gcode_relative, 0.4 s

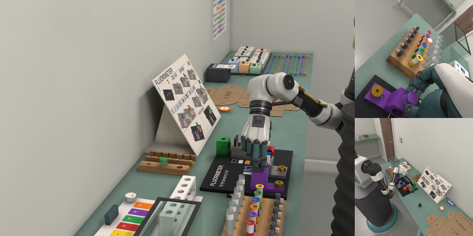R 349 -173 76, 4 1 -100, 50 87 3, 14, tips 14 33 124, 25 63 124, 6 62 124, -10 43 56, -22 42 51. Base. Camera 871 993 670, -22 -91 -34, -97 24 -3

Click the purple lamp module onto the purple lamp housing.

G91 G1 X3.0 Y1.5 Z14.4 A0.0 B0.0 C0.0 S0.6
